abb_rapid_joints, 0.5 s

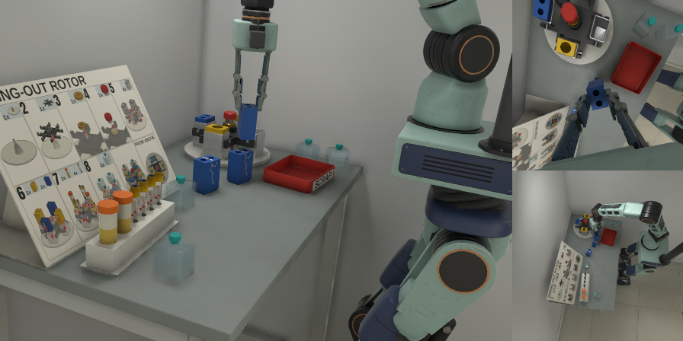R joints -36 30 -50 111 30 52 29, 472 -28 198, 0 1 -100, -85 -53 0, 36. Torso joints 398. Base. Camera -4 1139 468, 33 -88 -33, -92 -38 9
MoveAbsJ [-35.8,30.4,-49.7,111.5,30.0,52.1,28.8], vmax, fine, tool0;
g_MoveTo 35.7;
Set_torso [397.9];
Set_base [0.0,0.0,0.0];

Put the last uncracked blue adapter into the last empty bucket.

MoveAbsJ [-19.1,40.1,-52.7,98.6,36.1,60.0,40.4], vmax, fine, tool0;
g_MoveTo 25.4;
